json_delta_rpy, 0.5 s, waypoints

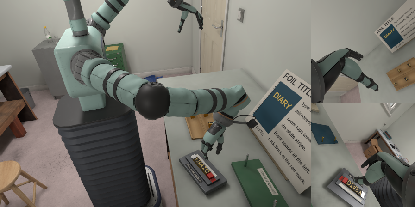R 378 -486 1006, 2 -6 -100, -97 -25 0, 21, tips 13 16 105, 12 63 105, 5 37 62. L 465 -53 1310, 0 0 -100, -100 0 0, 81, tips 13 10 103, 18 -89 104, 3 -90 105. Base. Camera 140 -924 1554, 13 82 -56, 97 -22 -10

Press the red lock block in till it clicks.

{"done": true}
